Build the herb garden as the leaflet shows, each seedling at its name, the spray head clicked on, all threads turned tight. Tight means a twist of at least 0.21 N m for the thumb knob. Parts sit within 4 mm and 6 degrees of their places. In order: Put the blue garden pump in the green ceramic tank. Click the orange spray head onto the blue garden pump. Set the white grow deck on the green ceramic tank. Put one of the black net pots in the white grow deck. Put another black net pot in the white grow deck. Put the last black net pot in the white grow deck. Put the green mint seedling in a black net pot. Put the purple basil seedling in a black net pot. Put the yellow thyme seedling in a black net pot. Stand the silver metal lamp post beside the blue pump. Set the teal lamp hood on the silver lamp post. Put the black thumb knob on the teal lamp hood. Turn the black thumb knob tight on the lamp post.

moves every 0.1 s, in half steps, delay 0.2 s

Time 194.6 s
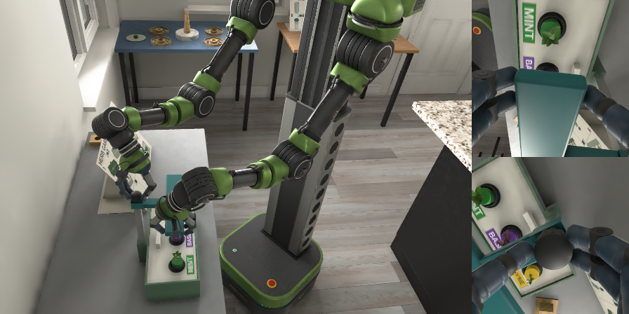C540 R439707442496598483403500524028t500477645i512522647m488522646e480669521 L470717419497598520401500487051t500534645i512466646m488466646e557682461

R504500500501584502500t500506498i500493498m500495498
R505500502500606500500t500504498i500495498m500496498
R504498500500620500500t500505498i500495499m500495498
R504498500498624501500t500506498i500495499m500494498
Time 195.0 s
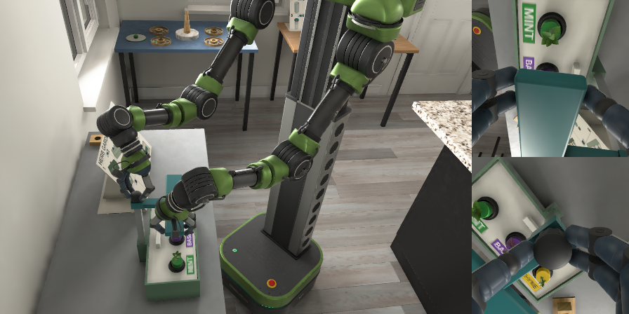C540 R439707442492599485412500548025t500479645i512520646m488521646e482673524 L470717418497598520401500487051t500534645i512466646m488466646e557682461

R506498498498626501500t500508497i500494498m500493498
R506498498499626503500t500509497i500492498m500492498
R506496498499626503500t500510496i500491497m500491497
R506496498499620503500t500511496m500490497
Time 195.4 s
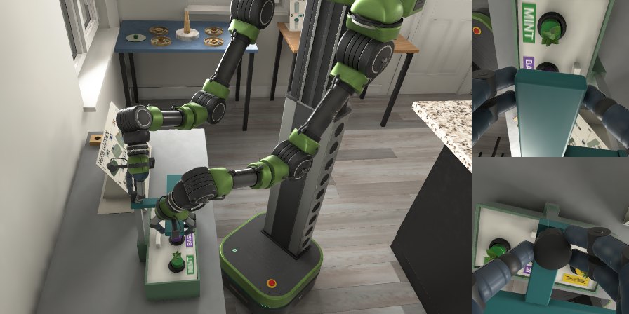C540 R439707442484599495465499594024t500479644i512520646m488521646e490680528 L470717419497598520401500487051t500534645i512466646m488466646e557682461

R506496498499586503500t500512496i500490497m500489497
R506496498499546503500
hold
hold
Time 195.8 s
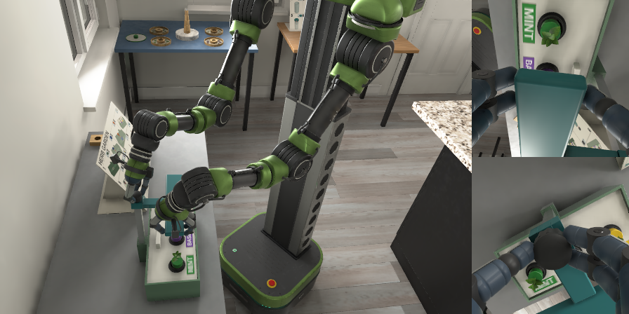C540 R439707442484599506532499595023t500480644i512519646m488520646e496681526 L470717418497598520401500487051t500534645i512466646m488466646e557682461

hold
R503498501500500500500
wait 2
R503498503
Rt500510497i500492498m500491498
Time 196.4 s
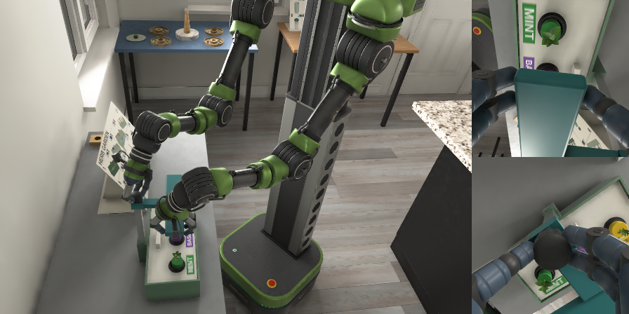C540 R439707442484599507539500592023t500480644i512519646m488520646e496681525 L470717418497598520401500487051t500534645i512466646m488466646e557682461

R505496502500496500500t500504499i500497499m500496499
R507496501500492500500t500499500i500501500m500501500
R507496501500474500500t500499500i500501500m500502500
R505498502500452500500i500501500m500501500
R504498505502420499500
R502498506500396500500
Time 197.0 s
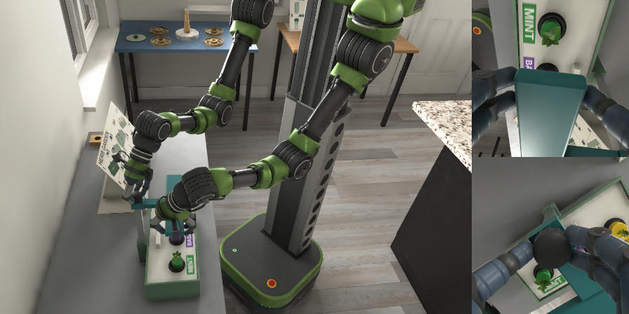C540 R439707442484599506535500594026t500478644i512521646m488521646e496681526 L470717418497598520401500487051t500534645i512466646m488466646e557682461

R501498506500382500500
R500498504499376498500i500498499
R499498503499374498500t500501499
R499498503499372498500
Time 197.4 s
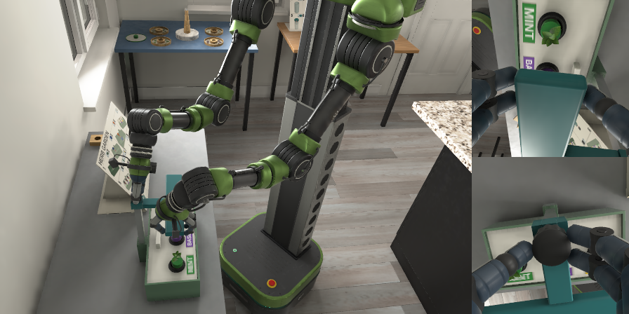C540 R440707442483598498483499598027t500477644i512522647m488521646e493681528 L470717419497598520401500487051t500534645i512466646m488466646e557682461

R499498503499374498500i500497499
R499496503499376498500
R502496504499408498500
R502496504499446498500
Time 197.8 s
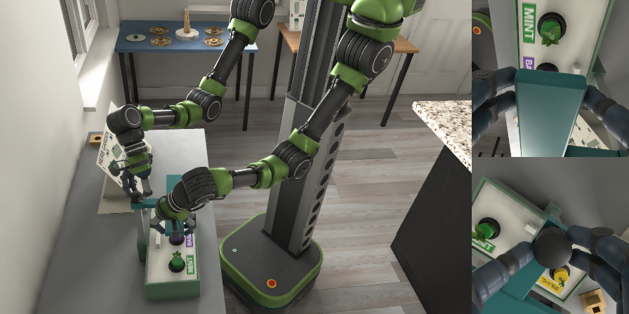C540 R439707442489598487421499561027t500478644i512522646m488522646e484675525 L470717418497598520401500487051t500534645i512466646m488466646e557682461

R503496503i500498500
Rt500501500
hold
hold
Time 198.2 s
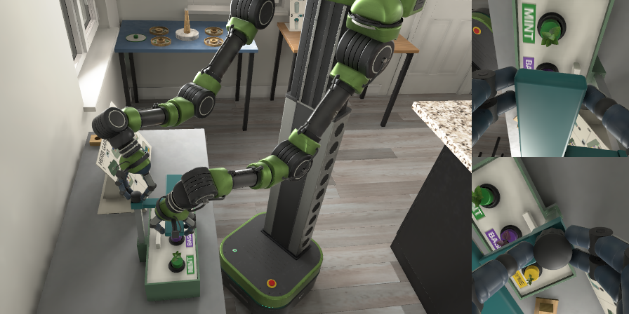C540 R439707442496598483403500523027t500478644i512521646m488522646e480669521 L470717418497598520401500487051t500534645i512466646m488466646e557682461

R501498502500504500500t500499501m500498500
R501498502500510500500t500503500i500496499m500495499
R503498501500530500500
R503500501500554500500t500505499i500495499m500495499
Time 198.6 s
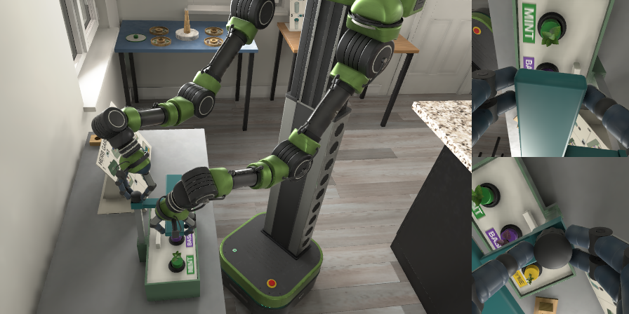C540 R439707442496599483403500525026t500478644i512521646m488521646e480669521 L470717418497598520401500487051t500534645i512466646m488466646e557682461

R504500500500584500500t500506499i500494499m500494499
R505500502500606500500t500507498m500493498
R507498501500620500500t500508497i500493498m500492497
R506498499498624501500t500509497i500492498m500491497
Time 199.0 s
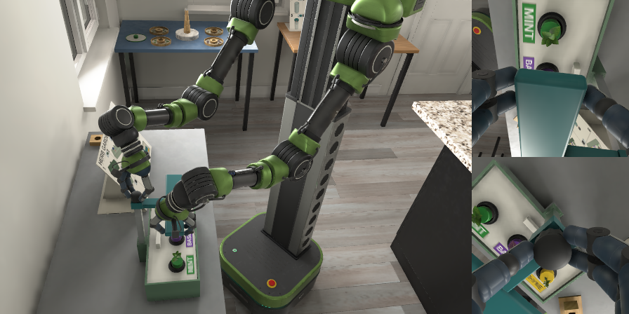C540 R439707442491599486417500555024t500479644i512519646m488520647e482673524 L470717418497598520401500487051t500534645i512466646m488466646e557682461

R506498498499626503500t500510497i500491497m500490497
R506498498499626503500t500511496i500490496m500489496
R506498498499626503500t500512496i500489496m500488496
R506498498499620503500
